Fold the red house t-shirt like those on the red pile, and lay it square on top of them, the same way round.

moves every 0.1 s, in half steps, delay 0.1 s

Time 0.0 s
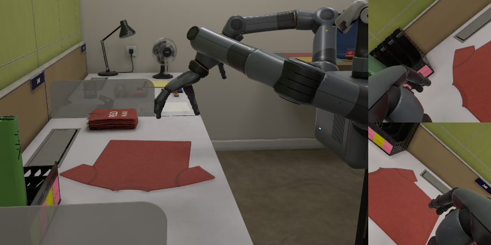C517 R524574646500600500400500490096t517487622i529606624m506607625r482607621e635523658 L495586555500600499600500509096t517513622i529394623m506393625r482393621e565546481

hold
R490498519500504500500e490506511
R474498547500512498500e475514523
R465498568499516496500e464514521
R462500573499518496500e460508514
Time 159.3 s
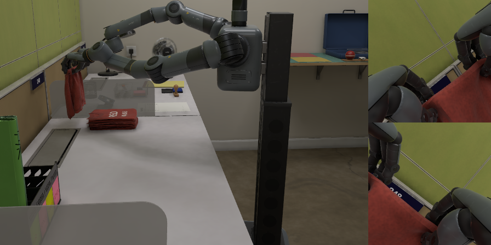C517 R366585761447585499415447498005t517537622i524558625m506559625r487552621e490517764 L367585731454584527581553473004t518460621i525439624m506439624r487444621e475568651

R500534500 L501536498
R500534502 L500534500
R500532502 L500530500
R502520501 L502518500
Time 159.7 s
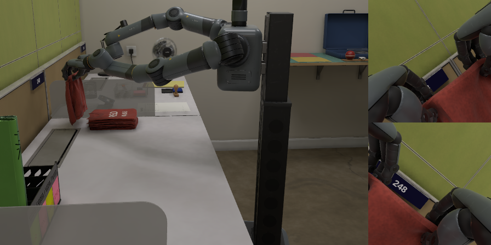C517 R366593761447585499415447498005t517537622i524558625m506559625r487552621e490525769 L367593731454584527581553473004t518460621i525439624m506439624r487444621e476571652

L501506498
hold
R500498498
hold
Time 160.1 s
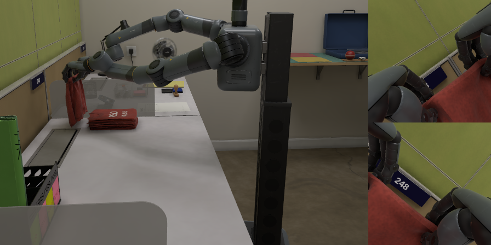C517 R366594762447585499415447498005t517537622i524558625m506559625r487552621e490528771 L367594731454584527581553473004t518460621i525439624m506439624r487444621e477571653

L500500500
hold
hold
hold
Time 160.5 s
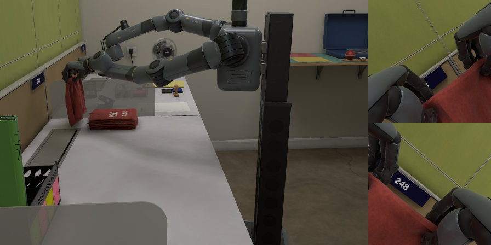C517 R366594762447585499415447498005t517537622i524558625m506559625r487552621e490528770 L367595731454584527581553473004t518460621i525439624m506439624r487444621e477571653

hold
hold
hold
hold
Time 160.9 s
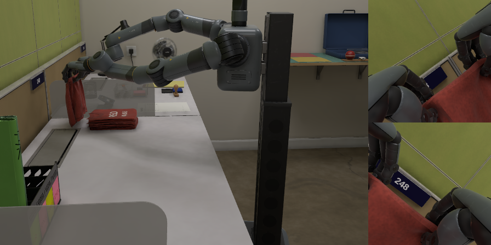C517 R366594762447585499415447498005t517537622i524558625m506559625r487552621e490528770 L367595731454584527581553473004t518460621i525439624m506439624r487444621e477571653

hold
hold
hold
hold
R517502502 L516500500
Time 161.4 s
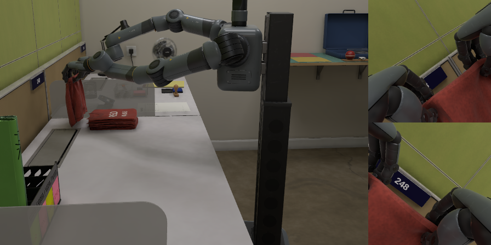C517 R366594761447585499415447498005t517537622i524558625m506559625r487552621e490528770 L367595731454584527581553473004t518460621i525439624m506439624r487444621e477571653

R533502502 L533500502
R540498505 L540500503
R542496504 L540498503
R540500503 L539500501e504524472
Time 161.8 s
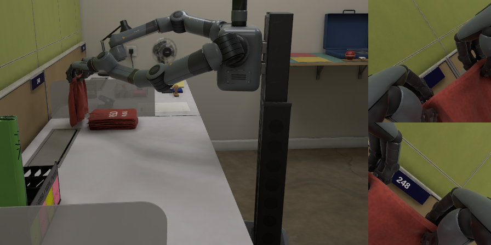C517 R371595762447585499415447498005t517537622i524558625m506559625r487552621e495530779 L372595731453584527581553473004t518460621i525439624m506439624r487444621e477577648

R537502501 L537502501e504520474
R537502501 L537504501e502516475
R540500503 L540502503e499510471
R540500503 L540500503e500508473
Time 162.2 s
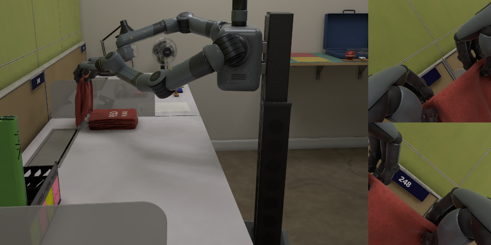C517 R380595762447585499415447498005t517537622i524558625m506559625r487552621e503531788 L381595732453584527581553473004t518460621i525439624m506439624r487444621e478581642

R540500503 L537500501e498506476
R537508501 L537508501e496504476
R535514500 L535514500e501508479
R533518502 L533518500498502500500
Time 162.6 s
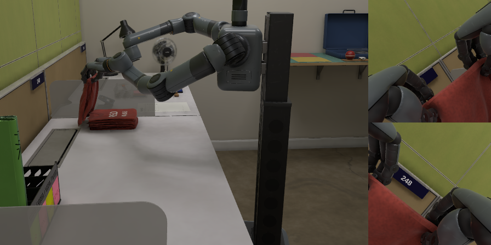C517 R388595763447585499415447498005t517537622i524558625m506559625r487552621e510531794 L389596732453584527580553474004t518460621i525439624m506439624r487444621e478583637

R533516502 L533518502
R535516502500502500500 L533518500
R537518499 L533516500500502500500
R535516500 L533516500e517526494
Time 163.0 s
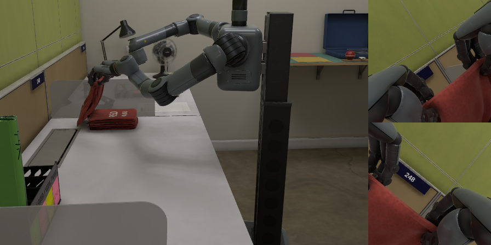C517 R396599763447585499415447499005t517537622i524558625m506559625r487552621e515534798 L396600732453584527580553472004t518460621i525439624m506439624r487444621e480587634

R533516500 L533516500
R533520500e524518515 L533518500
R531522501e529532518 L531522501
R529524501e529544518 L529522501
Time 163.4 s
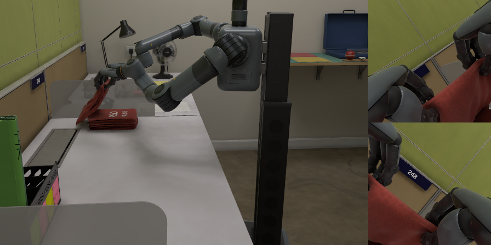C517 R403603763447585499415447499005t517537622i524558625m506559625r487552621e521536801 L404603733453584527580553472004t518460621i525439624m506439624r487444621e484592632

R529522501e531546517 L529522501
R529522501e534548514 L529524499e507512496
R529522499e534550513 L529522499e515518492
R529522499e537552510 L529522499
